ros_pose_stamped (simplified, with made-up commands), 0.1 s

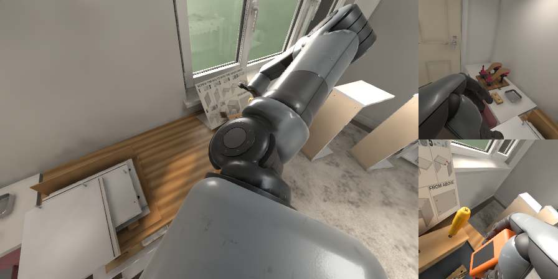R 136 -797 967, 4 -3 -100, -35 -94 2, 34, tips 2 22 121, 26 69 124, 6 76 125, -14 68 121. L 521 169 1137, 52 -48 -71, -68 -74 0, 49, tips 17 -14 124, 27 -80 125, 6 -80 125, -16 -81 121. Base. Head -64 49. Camera 84 -70 1486, 28 -59 -76, -90 -43 0
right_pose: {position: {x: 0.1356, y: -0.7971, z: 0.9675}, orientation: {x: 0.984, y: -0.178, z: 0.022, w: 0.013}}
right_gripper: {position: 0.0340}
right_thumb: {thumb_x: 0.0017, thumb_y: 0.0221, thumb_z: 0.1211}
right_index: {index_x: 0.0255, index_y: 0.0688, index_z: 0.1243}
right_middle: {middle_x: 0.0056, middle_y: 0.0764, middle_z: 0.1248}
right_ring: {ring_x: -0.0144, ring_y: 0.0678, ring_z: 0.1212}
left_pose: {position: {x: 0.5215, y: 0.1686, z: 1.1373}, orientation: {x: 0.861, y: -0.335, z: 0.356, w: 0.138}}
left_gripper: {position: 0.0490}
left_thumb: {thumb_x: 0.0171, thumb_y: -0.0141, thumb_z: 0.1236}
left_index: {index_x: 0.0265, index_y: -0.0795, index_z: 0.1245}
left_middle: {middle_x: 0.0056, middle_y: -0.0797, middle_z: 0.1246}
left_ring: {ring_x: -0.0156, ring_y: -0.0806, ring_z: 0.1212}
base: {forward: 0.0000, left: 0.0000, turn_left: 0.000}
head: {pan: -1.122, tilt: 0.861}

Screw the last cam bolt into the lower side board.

right_pose: {position: {x: 0.1370, y: -0.7976, z: 0.9646}, orientation: {x: 0.984, y: -0.178, z: 0.022, w: 0.013}}
right_gripper: {position: 0.0189}
right_thumb: {thumb_x: 0.0118, thumb_y: 0.0545, thumb_z: 0.1118}
right_index: {index_x: 0.0246, index_y: 0.0500, index_z: 0.1183}
right_middle: {middle_x: 0.0056, middle_y: 0.0632, middle_z: 0.1209}
right_ring: {ring_x: -0.0144, ring_y: 0.0661, ring_z: 0.1211}
left_pose: {position: {x: 0.5217, y: 0.1688, z: 1.1371}, orientation: {x: 0.861, y: -0.335, z: 0.356, w: 0.138}}
left_gripper: {position: 0.0491}
left_thumb: {thumb_x: 0.0171, thumb_y: -0.0141, thumb_z: 0.1237}
left_index: {index_x: 0.0263, index_y: -0.0797, index_z: 0.1245}
left_middle: {middle_x: 0.0056, middle_y: -0.0799, middle_z: 0.1246}
left_ring: {ring_x: -0.0159, ring_y: -0.0809, ring_z: 0.1212}
head: {pan: -1.121, tilt: 0.860}
